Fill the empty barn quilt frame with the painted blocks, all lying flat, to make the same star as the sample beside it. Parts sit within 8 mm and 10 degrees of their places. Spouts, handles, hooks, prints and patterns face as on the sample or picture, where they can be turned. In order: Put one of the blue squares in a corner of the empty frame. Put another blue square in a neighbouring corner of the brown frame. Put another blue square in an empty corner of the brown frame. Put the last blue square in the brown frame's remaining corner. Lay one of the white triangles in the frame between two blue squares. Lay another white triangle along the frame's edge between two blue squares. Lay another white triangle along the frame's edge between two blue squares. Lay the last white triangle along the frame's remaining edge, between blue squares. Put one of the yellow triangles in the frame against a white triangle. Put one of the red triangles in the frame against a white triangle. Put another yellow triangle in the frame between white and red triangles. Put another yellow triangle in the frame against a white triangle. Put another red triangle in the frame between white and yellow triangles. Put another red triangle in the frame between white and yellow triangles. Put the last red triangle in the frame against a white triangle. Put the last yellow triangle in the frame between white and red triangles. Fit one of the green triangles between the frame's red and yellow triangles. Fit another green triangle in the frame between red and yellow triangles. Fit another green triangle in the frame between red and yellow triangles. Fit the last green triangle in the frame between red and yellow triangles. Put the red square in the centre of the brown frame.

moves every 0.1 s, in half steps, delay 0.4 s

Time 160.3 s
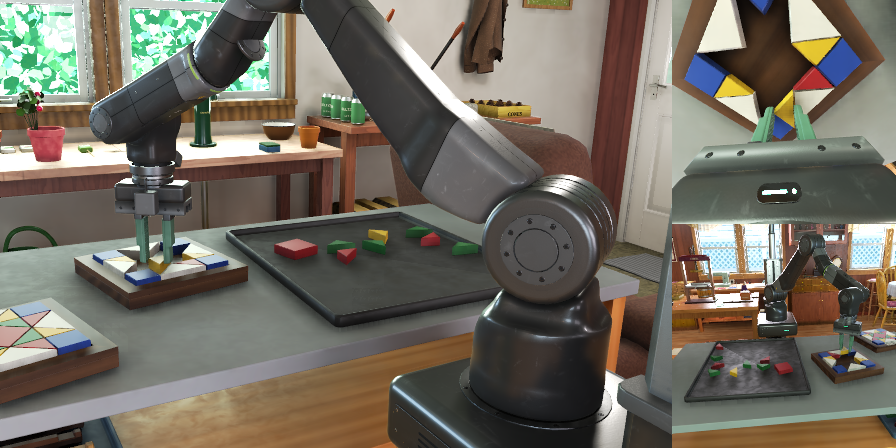C515 R428589520500600500600500493028e486479468

hold
hold
hold
hold
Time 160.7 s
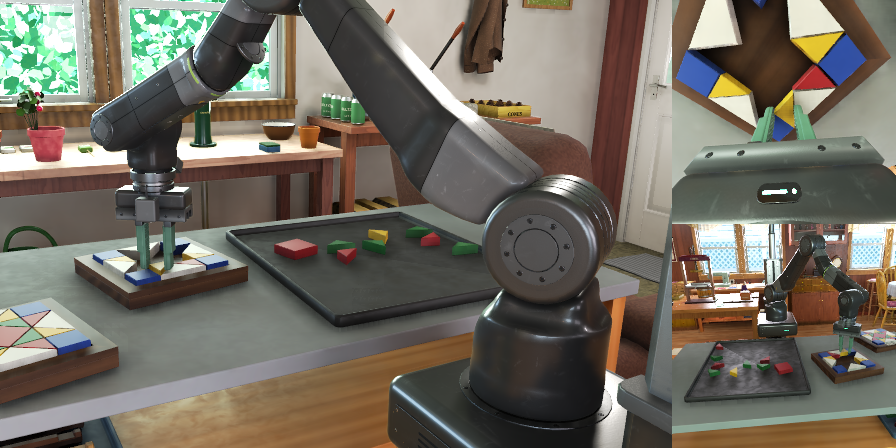C515 R429591519500600500600500493028e485479468

hold
R502498499500500500510
R502498499500500500505
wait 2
R504492500
R504480500
R516474506
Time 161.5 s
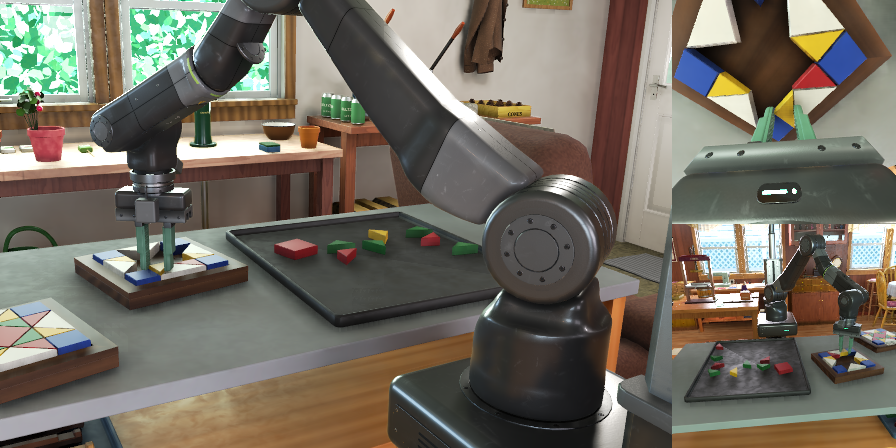C515 R429591518500600500600500493037e485479468

R534476518500504500500
R554484529500506500508
R569488537500508500500
R583494544500510500500
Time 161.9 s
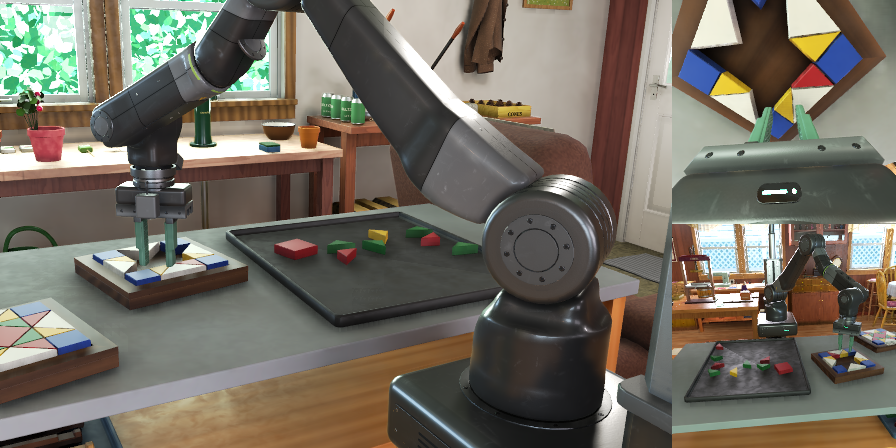C515 R429589519500600500600500493033e486478467

R589496548500510500500
R592498549500510500500
R592498551500510500500
R592498551500510500500
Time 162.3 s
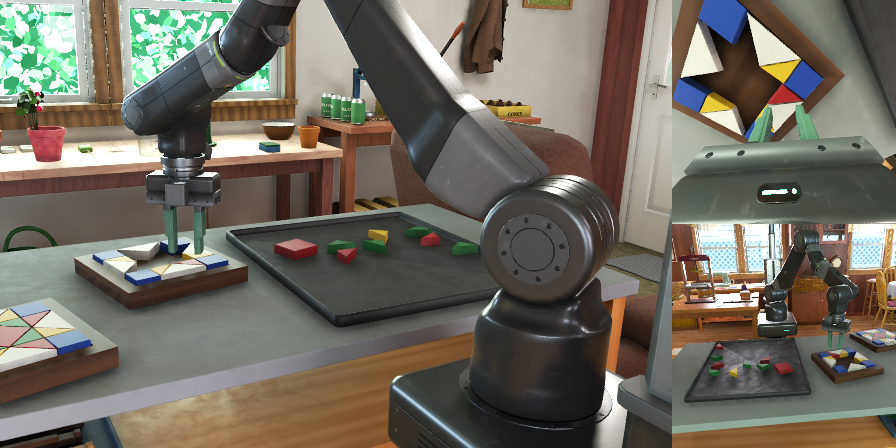C515 R442586526500600500599500488034e492474470

R594498550500510500500
R594498550502510499500
R592498551502510499500
R592498549500508500500
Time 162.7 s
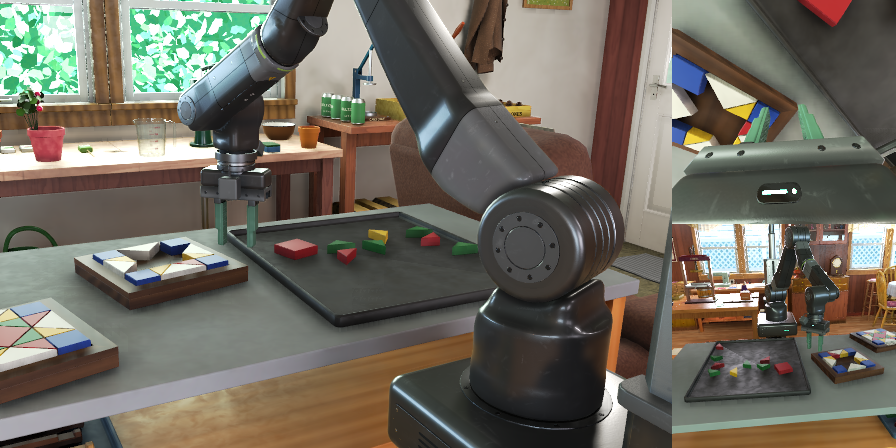C515 R461586537500600500598500480041e502470476

R592500549500508500500
R592500549499510498500
R592498549501510497500
R592498549502510499500
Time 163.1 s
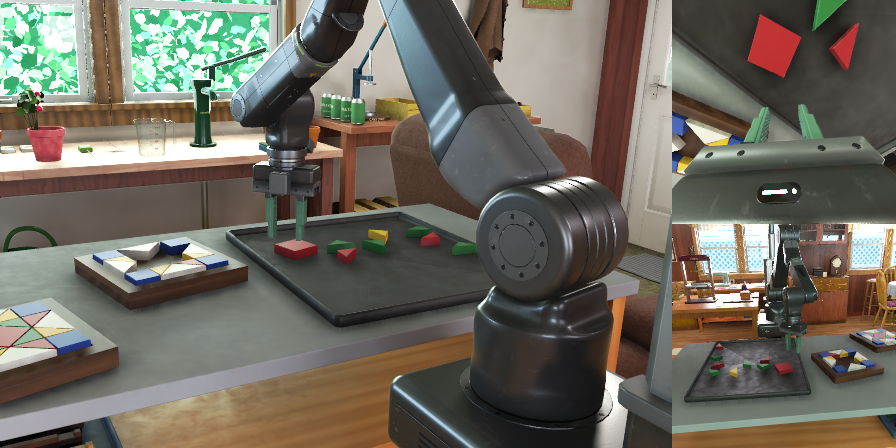C515 R482585549500600500596500473041e511468483

R590498550500510500500
R591498552500510500500
R592498549502510499500
R592500549502510499500
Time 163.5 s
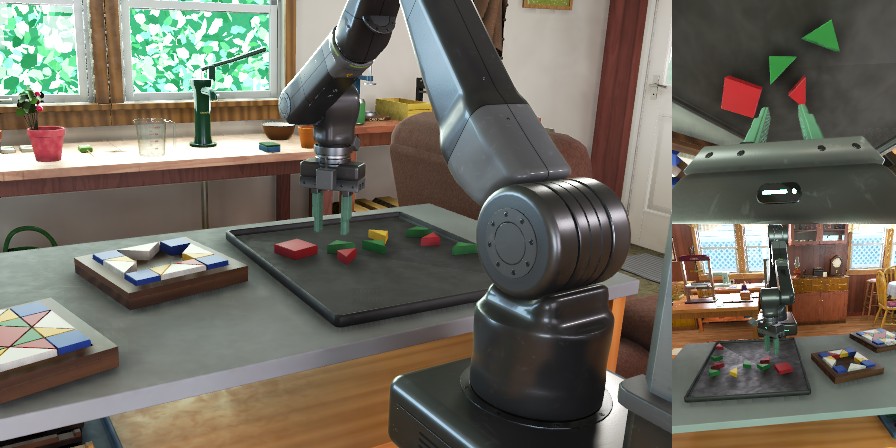C515 R502586560500600500594500466041e521468490

R590500550500510500500
R590498550500510500500
R592500549502510499500
R583504544502510499500
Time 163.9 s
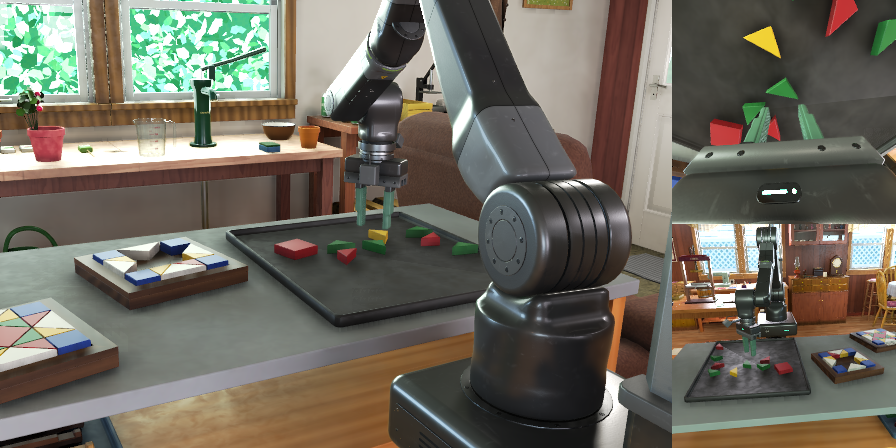C515 R522585572500600500591500459041e530471497

R568510535500510500500
R548516525499508498500
R528518514501506497500
R511514506502506499500
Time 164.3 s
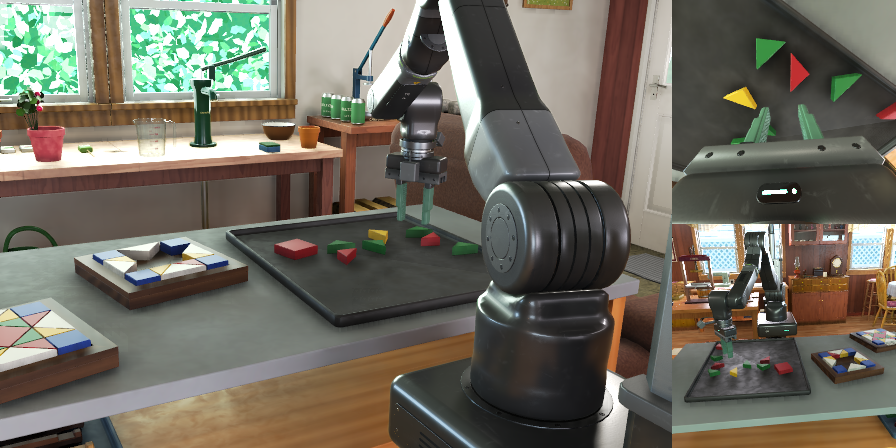C515 R542586583500600500588500452041e540475505

hold
R501500497
R499498498
hold
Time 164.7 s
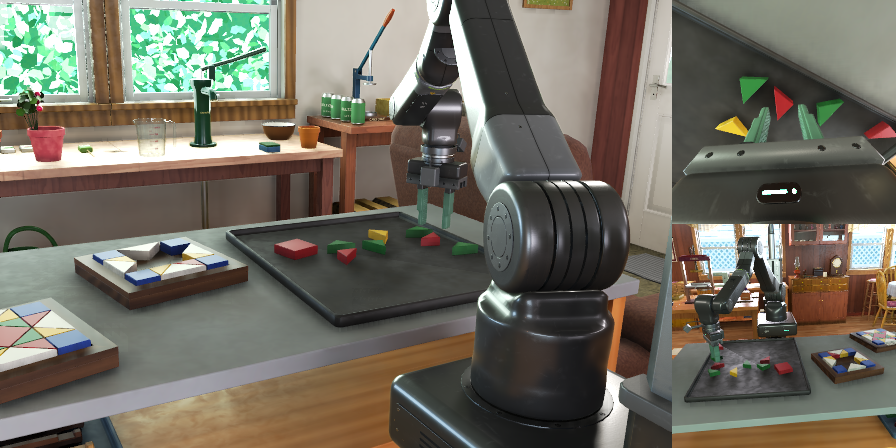C515 R551590589500600500585500447041e546481510

hold
hold
hold
R498498496
R496498495
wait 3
R498510496
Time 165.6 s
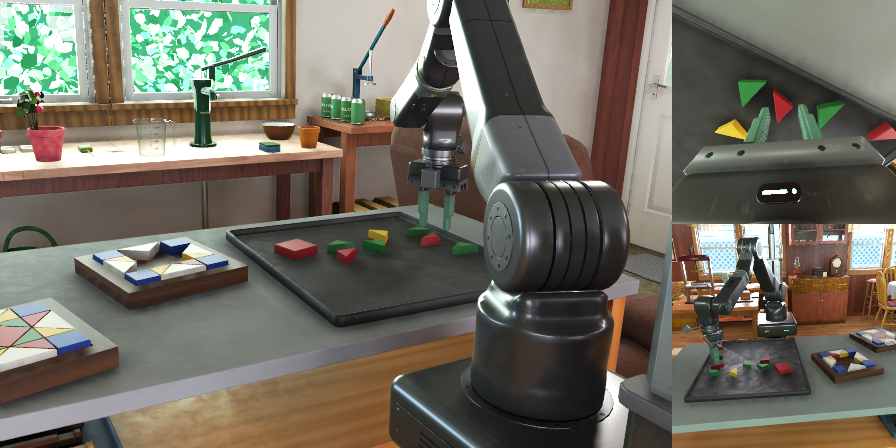C515 R552590589500600500584500446041e546481511

R498522496
R499524498
R499518498
hold
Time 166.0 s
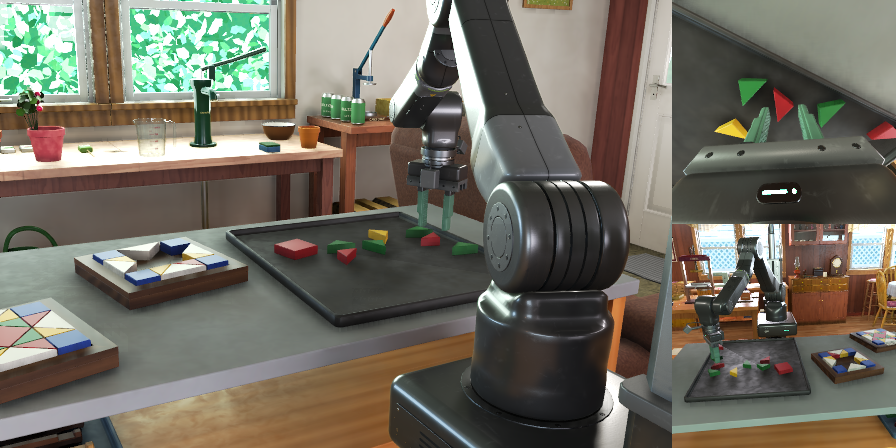C515 R551591588500600500584500446041e546481511

R499502498
R499498498500500500483
hold
hold
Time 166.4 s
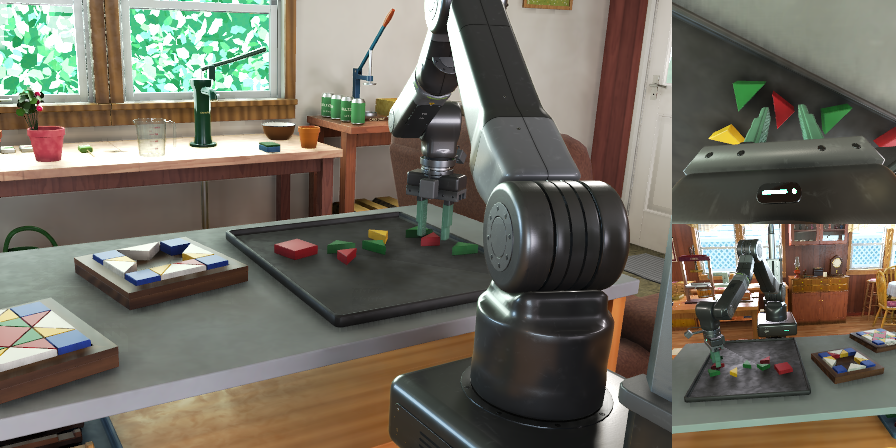C515 R551596588500600500584500446041e545483512

hold
hold
hold
hold
R501498497500500500495
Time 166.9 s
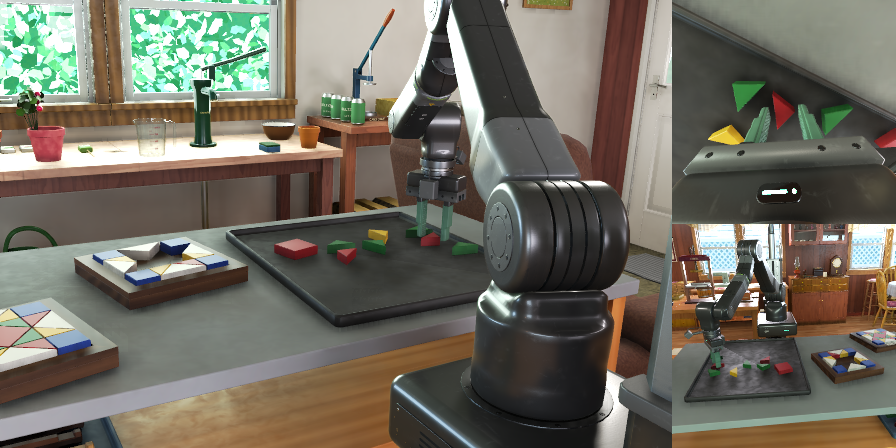C515 R551596588500600500584500446041e545484513

hold
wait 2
R498486496
R497474497
R493458494500506500500
